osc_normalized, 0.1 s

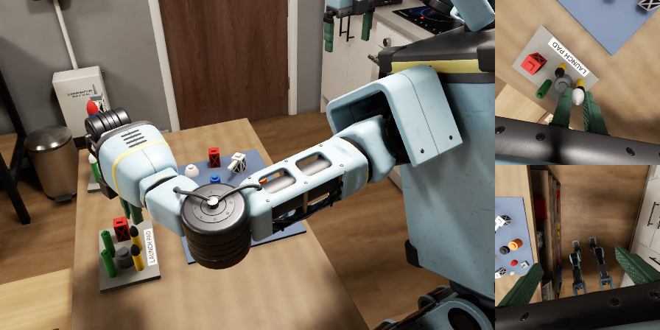R 432 2 344, 0 0 -100, 0 -100 0, 110. L 349 642 147, -1 0 -100, -97 -25 1, 18. Base. Camera -395 772 768, 71 -39 -58, -52 -85 -6

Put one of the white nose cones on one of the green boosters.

[0.000, 0.000, 0.000, 0.000, 0.000, 0.000, -1.00, -0.008, 0.126, -0.012, 0.005, 0.004, 0.000, 1.00, 0.000, 0.000, 0.000]
